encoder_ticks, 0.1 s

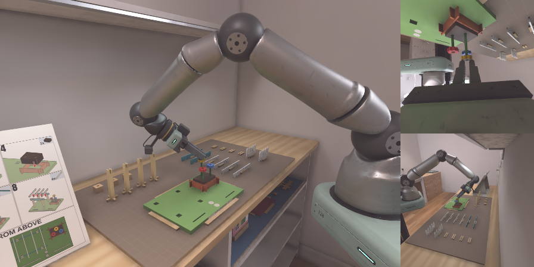R joints 14 52 -22 81 -8 95 -30, 406 -275 924, -79 3 -62, -4 -100 0, 9. Torso joints 502. Base. Camera 521 447 1202, -15 -95 -27, -99 15 0
2202,2638,1793,2972,1958,3129,1705,9,502,0,0,2048

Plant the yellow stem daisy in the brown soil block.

2203,2641,1794,2974,1959,3124,1706,9,502,0,0,2048
